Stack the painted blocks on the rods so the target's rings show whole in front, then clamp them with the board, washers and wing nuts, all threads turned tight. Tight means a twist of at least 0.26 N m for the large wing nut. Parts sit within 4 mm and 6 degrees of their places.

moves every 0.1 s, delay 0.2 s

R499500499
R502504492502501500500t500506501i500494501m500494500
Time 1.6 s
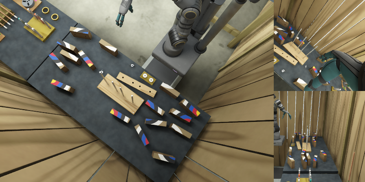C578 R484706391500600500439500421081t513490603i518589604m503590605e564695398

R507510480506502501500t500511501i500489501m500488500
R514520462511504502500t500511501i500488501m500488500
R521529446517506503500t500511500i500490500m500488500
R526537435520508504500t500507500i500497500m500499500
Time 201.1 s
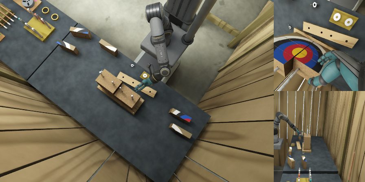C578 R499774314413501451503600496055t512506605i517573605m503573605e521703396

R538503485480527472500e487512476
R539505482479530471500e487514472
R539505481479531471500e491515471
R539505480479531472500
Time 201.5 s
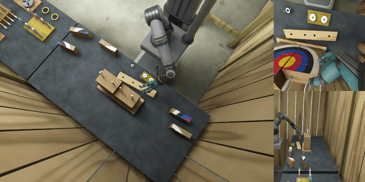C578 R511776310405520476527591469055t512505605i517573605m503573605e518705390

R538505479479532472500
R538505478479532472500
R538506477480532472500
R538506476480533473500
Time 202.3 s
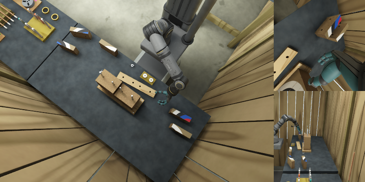C578 R537781298431570518526547415055t512506605i517573605m503573605e518714374

R538511471479535475500
R538511470479535476500
R538512470479535476500e514514480
R538513470479535476500e515514481
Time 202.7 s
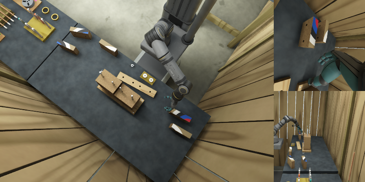C578 R549785288459589520500522403055t512506605i517573605m503573605e522717368

R538514471479535476500e516515481
R537516473479535477500e518514482
R532519478482530481500
R524520484486523485500
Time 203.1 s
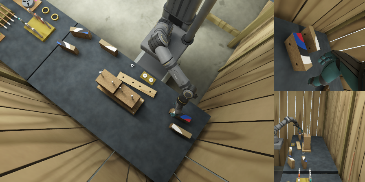C578 R561790280485598511471507404055t512506605i517573605m503573605e527722362

R514516490491514491500
hold
hold
hold
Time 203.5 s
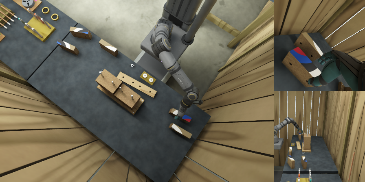C578 R568795275499600501453500412055t512506605i517573605m503573605e531725358

hold
hold
R499507501t500505500i500494501m501495501
R499513501500500499500
R499518501i500495500m500495500
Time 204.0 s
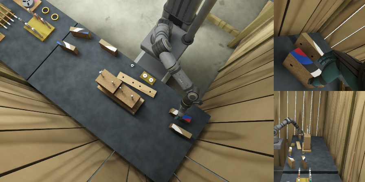C578 R568796275500600500452500412053t512506605i517572605m503573605e531725358

R499516500t500504500i500496500m500495500
R500511501t500504500i501495500m500495500
Rt500504500i501495500m500495500
Rt500504500i500494500m500495500
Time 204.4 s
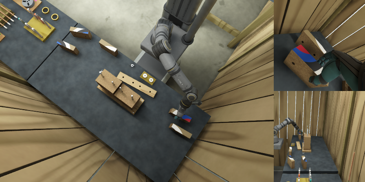C578 R568801275500600500452500412041t512512605i517565606m504566605e531727357

Rt500504500i500494500m500495500
Rt500505500i500499500m500495500
Rt500505500m500495500
Rt500501500i500498500m500499500
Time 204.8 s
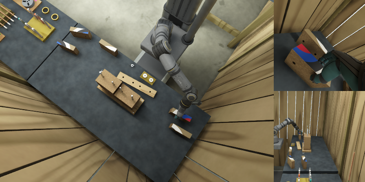C578 R568802276500600500452500412032t513516605i518560606m504560606e531727357

R498498500t501507499i500492499m500497499
R496489501501499502500t501514496i499488497m500495497
R493477503503495505500t502520494i499486496m500493497
R484459510507487512500
R474446517511478520500t501521495m500493499e490477521
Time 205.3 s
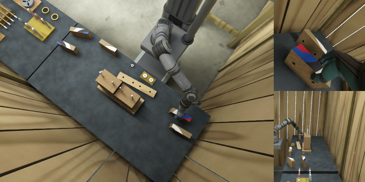C578 R567799276499600501453500412029t513517604i517558605m503559605e531726358

R467439523514471526500i500486496e488473526
R463438526516467530500t501520495m500493498
R462439528517466531500
R462439528517466531500
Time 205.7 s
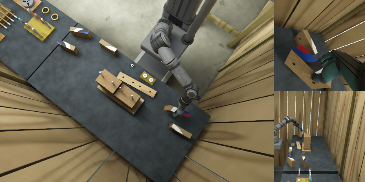C578 R558783282474596510477504403028t512517604i518558605m503558605e528718365

R462439529518466532500
R463439529518466532500e496476537
R463440529519467533500e498479536
R463441527519469533500
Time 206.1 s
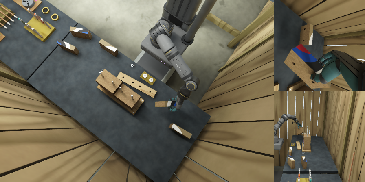C578 R544761291437577509513522403028t512517604i518558605m503558605e526710376

R463444526520470534500
R463447523521471534500
R462452521522472535500
R461457518523473535500e505489529
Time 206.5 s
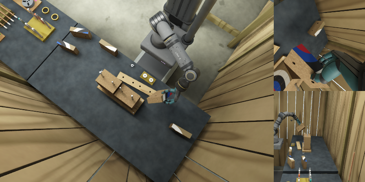C578 R533745298415553499529545416028t513517604i518558605m503558605e527704388

R459464515523473535500e501492528
R458471512523472534500e491496526
R456479510524471532500
R455485509524470531500
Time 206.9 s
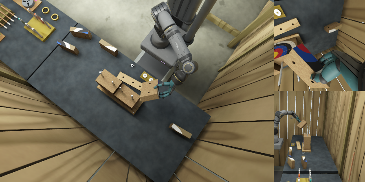C578 R520731302404518477528577443028t513517604i518558605m503558605e527701397

R453491509524468529500
R451495510523467527500
R450501512523465525500
R450506513523465523500
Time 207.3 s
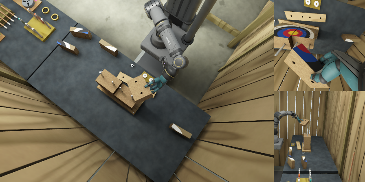C578 R508728304412501452518594469028t513517604i518558605m503558605e515704404

R457512513520469518500
R466515511516475514500
R479513508510484508500
hold
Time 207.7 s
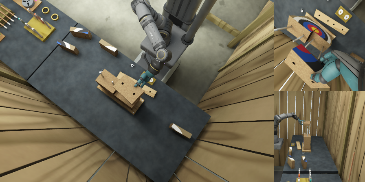C578 R494731307434498425504600495028t513517604i518558605m503558605e500712414

hold
hold
hold
hold
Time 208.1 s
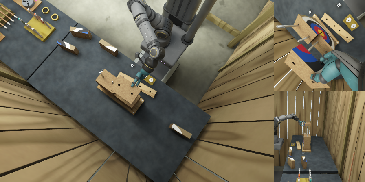C578 R492733308440500420500600500028t513517604i518558605m503558605e498715417

R499501499500501501500
R499503498500502502500
R499504497499503502500
R499504498499503502500
R499504499
R499505500
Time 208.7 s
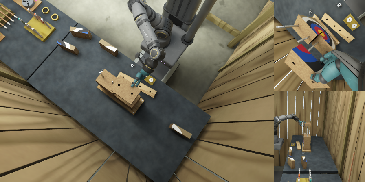C578 R492734307438498421498600499028t513517604i518558605m503558605e499714416

R500509500
R500513500
R500517500
R499520500
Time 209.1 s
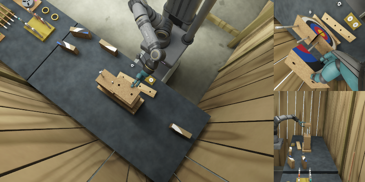C578 R492736307437498422498600499028t513517604i518558605m503558605e499714416

R499523500
R499526500
R500535500
R500545499
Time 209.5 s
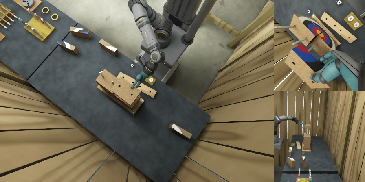C578 R492742307437498422498600499028t513517604i518558605m503558605e499714416

R500553499e498500489
R500553499
R500540500
hold
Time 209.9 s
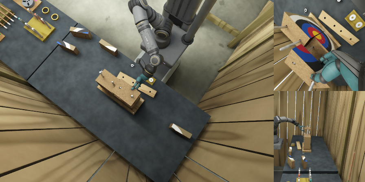C578 R492755307437497422497600499028t513517604i518558605m503558605e499713413

hold
hold
hold
hold
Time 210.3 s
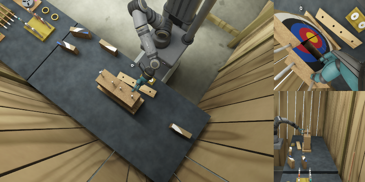C578 R492763307438497422497600499028t513517604i518558605m503558605e499714411

R501501503t500510498i499493498m500497499
R503503505t501500500i500499500m500499500
R505505507t500499500i500501500m500501500
R505505507t500498500i500501500m500502500
R506505508t500499500i500502500m500502500
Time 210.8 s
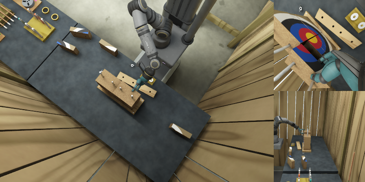C578 R492764307438498422498600499031t513516605i518559606m503559605e499713412

R506505508t500498500i500502500m500503500
R505504507t500493500i500510500m500508500
R504503507t500491500i500513499m500512500
R505502508
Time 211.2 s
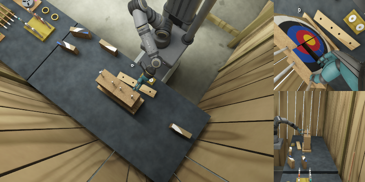C578 R494766310438497422498600499035t513514605i518562606m503562605e499713413

R505502511i500505500
R498506518501503496500i500501500
R488512526502507492500i500499500
R472523535502512487500
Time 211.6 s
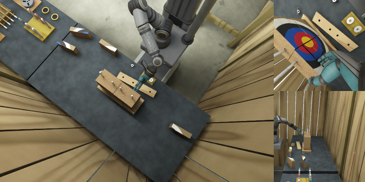C578 R496767313437498422498600499055t513506605i518574605m503573605e499713415

R458533541501514484500
R448540545499515482500e488527545
R443542546497515482500e490532550
R440540547494514482500t500501500e495534554
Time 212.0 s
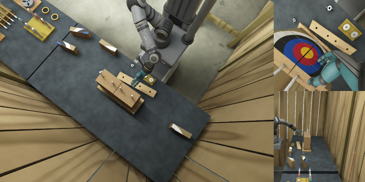C578 R485775325428509431513599500055t513505605i518573605m503573605e495719425

R439537548492513482500e502535555
R437533550490513482500e510535557
R437530552488512482500
R437524554486512481500
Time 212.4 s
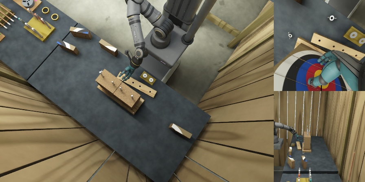C578 R469786338422518440529595491054t513506605i518573605m503573605e495729442

R437519556484513481500e524532546
R438512559483515480500e523538542
R439506562482517478500e521546538
R441500564481519476500e518549531
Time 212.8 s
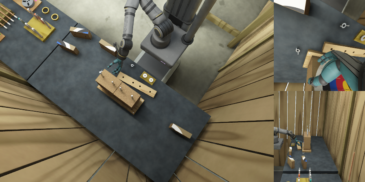C578 R447795357419527448547583470054t513506605i518573605m503573605e501740457

R444495566481522474500e514545522
R447491566482525473500
R450488566483528471500
R453486564484531471500
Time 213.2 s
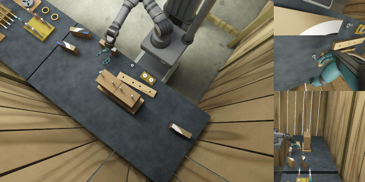C578 R431795375417538458556564447054t513506605i518573605m503573605e506754466

R455486562485533471500
R456488559486535472500
R455490556487536473500
R454493554487538474500e483493486
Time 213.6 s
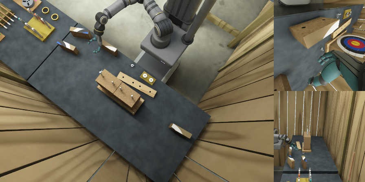C578 R415791398423560479547531418054t513506605i518573605m503573605e506755465

R453496553487539476500
R452502552488540478500
R452507550488540481500
R458514542491535485500
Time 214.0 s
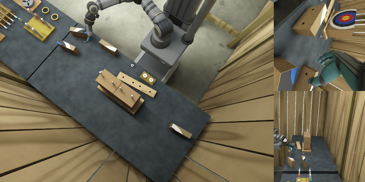C578 R403791414435576495520511403054t513506605i518573605m503573605e500753460

R466518532493527490500
R479515519496517495500
R489509509
hold
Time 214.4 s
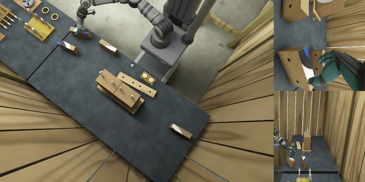C578 R391795427450586508486500401054t513506605i518573605m503573605e493754454

hold
hold
hold
hold
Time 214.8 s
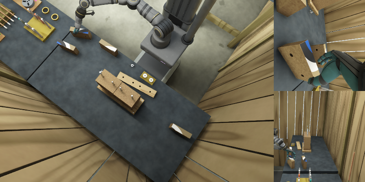C578 R389796429451586509481500402054t513506605i518573605m503573605e492755454

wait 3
R501507497501500499500t500505500i500494500m500495500
R501514497
R501518497m500495500
R500517498t500504500i500495500m500495500
R500511499t500504500i500495500m500495500
R500506499t500504500i500495500m500495500
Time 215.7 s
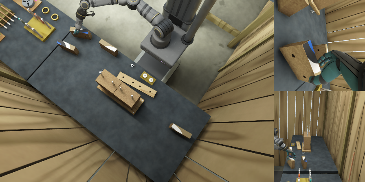C578 R389800428451587510481501402045t513510605i518567605m503568605e492756454

Rt500504500i500495500m500495500
Rt500504500i500495500m500495500
Rt500504500i500495500m500495500
Rt499504500i500498500m500495500
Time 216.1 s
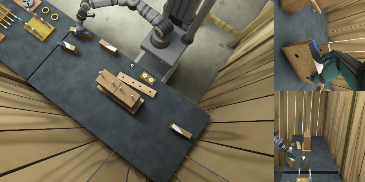C578 R389802428451587510481501402034t513515605i518561605m503562605e492757454

Rt499500500m500499500
R500498499t500508499i500496499m500498499
R502490497501499501500t501515497i500491498m501496498
R506479493502496503500t502521495i499488497m501494498
R516463481506489508500t501519495m500493498e516483513
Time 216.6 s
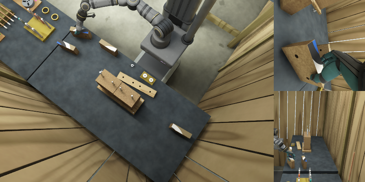C578 R389802428451587510481501402030t513517605i518559605m503559605e492757454

R527452468509482513500t501520495i499487497m500492498
R537446457512476518500t501519495
R542447450514473521500
R545450446514471522500
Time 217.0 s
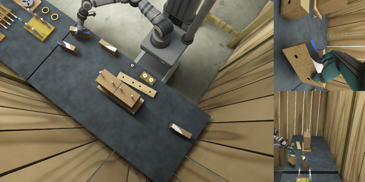C578 R397787419438578508498509400028t513518605i517558605m503559605e498750459

R546453444514471523500
R547455444514471524500e524483510
R547456443514471524500e520486507
R547457443514472525500
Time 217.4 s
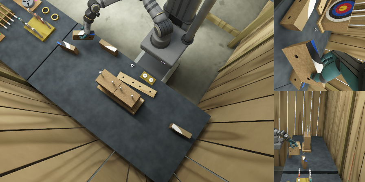C578 R408774404422562499521524405028t513518605i517558605m503559605e507742463

R547457444514473525500
R548458444513474525500
R548458445513475525500
R549458445513475526500
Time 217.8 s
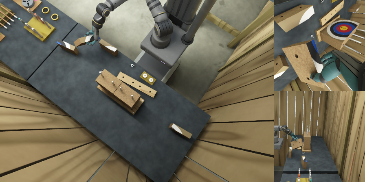C578 R423760386411541482537545419028t514518605i517558605m503559605e513738464

R549459446513476526500
R549459447513476526500
R550460447513476526500
R550462446513475526500
